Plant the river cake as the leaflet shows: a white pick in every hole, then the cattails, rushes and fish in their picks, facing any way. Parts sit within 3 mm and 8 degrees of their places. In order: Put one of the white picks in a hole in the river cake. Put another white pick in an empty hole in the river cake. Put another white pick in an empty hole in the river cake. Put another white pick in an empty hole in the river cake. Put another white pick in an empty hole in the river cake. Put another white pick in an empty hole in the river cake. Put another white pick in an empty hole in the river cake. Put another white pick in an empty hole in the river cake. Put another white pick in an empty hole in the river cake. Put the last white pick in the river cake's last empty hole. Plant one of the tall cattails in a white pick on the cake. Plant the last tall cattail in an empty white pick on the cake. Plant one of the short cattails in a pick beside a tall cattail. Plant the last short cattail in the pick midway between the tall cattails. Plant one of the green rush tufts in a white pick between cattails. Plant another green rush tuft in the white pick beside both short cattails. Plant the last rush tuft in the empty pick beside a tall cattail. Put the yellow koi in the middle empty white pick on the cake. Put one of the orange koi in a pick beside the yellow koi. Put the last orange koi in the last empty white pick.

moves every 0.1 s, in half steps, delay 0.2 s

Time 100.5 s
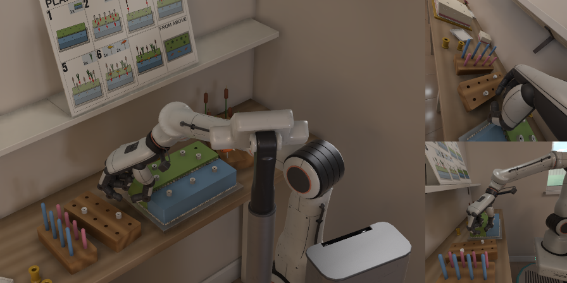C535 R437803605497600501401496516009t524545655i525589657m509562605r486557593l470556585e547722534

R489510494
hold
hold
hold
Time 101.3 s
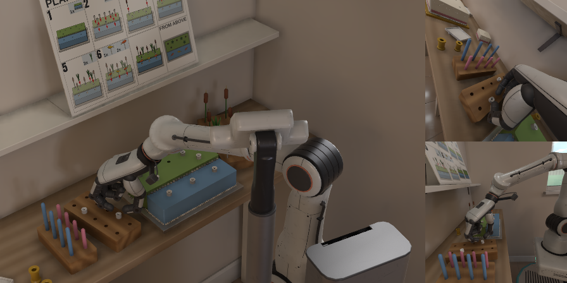C535 R433808601496600501402496520009t524545655i525589657m509562605r486557593l470556585e546721535

R502506499
hold
hold
Ri500500499
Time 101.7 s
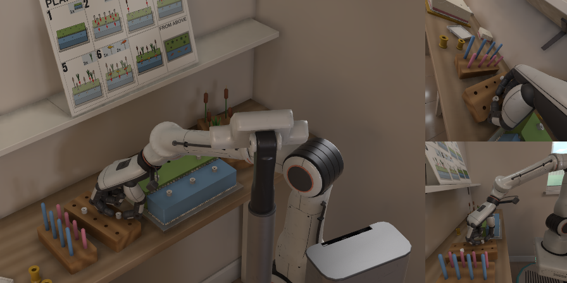C535 R433811600496600501402495520009t524545655i525588657m509562605r486557593l470556585e547721535

Rt500503500i500496500
Rt500505500i501495500
R501500502
Rt500503500i501495500
R503502500t500503500i500495500
Ri500498500
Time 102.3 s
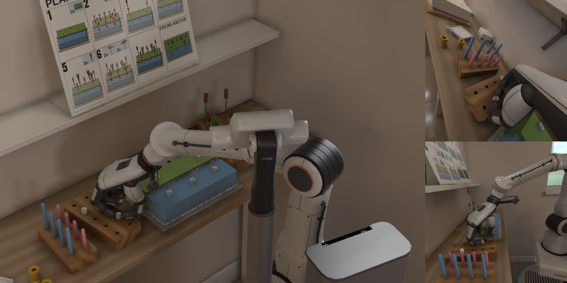C535 R433811600496600501402496520003t524549655i526584657m509562605r486557593l470556585e547721535

Rt500500499i500498499
R503502500t501503497i501496497m500500496r500500496l501500497
Rt501505496i501493496l501501496
Ri501494497m500500495r500500496
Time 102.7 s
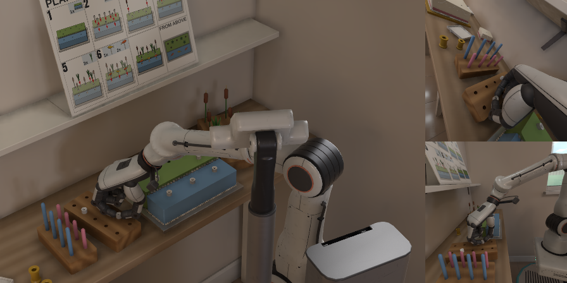C535 R433811600496600501402495520001t524550655i526582657m509562605r486557593l470556585e547721535

Rt501506498i501493498m500500495r500500496l501501496
Rr500500496
Rm500500496r500501496l500501497
Rm500500496r500501496l500501497
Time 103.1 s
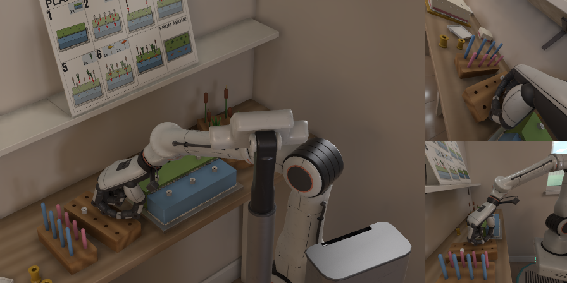C535 R433811600496600501402496520000t524551653i526581656m509562599r486557588l470557580e547721535

hold
Rm500500496r499501496l500501497
Rm500500496l500501497
R503496500
